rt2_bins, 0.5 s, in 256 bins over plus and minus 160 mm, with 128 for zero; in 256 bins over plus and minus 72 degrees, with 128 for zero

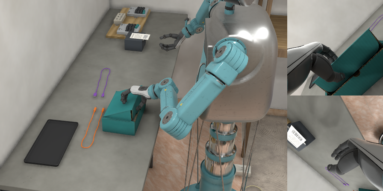R 323 -637 942, 100 9 0, 0 0 -100, 26, tips 15 26 124, 21 67 125, 4 67 125. L 427 6 931, 40 -11 -91, -88 24 -41, 50, tips 15 -14 124, 21 -79 125, 4 -79 125. Base. Camera 235 1611 2026, 7 -84 -54, -100 -9 1

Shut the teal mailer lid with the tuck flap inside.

0 128 128 128 128 128 128 187 128 128 128 128 128 128 128 128 128 127 128 126 128 127 128 160 128 129 128 128 127 128 128 128 128 128 128 128
